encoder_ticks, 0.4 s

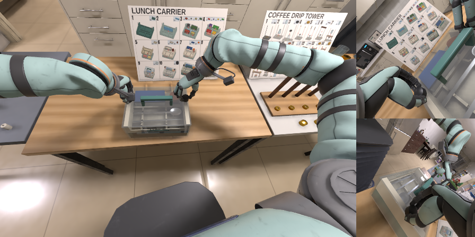R joints 74 73 -60 111 129 -68 -22, 471 -161 123, 0 -1 -100, 3 100 -1, 19, tips 13 21 104, 18 52 105, 3 53 105. L joints 105 52 -91 115 77 -72 100, 519 40 124, -1 0 -100, -94 34 1, 19, tips 13 -21 105, 18 -52 105, 3 -52 106. Torso joints 169. Base. Camera 182 -24 507, 47 -19 -86, -28 -96 6
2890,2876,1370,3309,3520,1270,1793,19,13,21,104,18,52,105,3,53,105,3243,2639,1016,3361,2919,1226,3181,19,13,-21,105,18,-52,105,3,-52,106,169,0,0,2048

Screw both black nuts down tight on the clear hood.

2928,2944,1296,3513,2999,1368,2632,4,14,37,99,18,41,101,4,48,103,3174,2697,1075,3243,3258,1511,2200,4,13,-35,100,17,-42,101,4,-46,103,168,0,0,2048
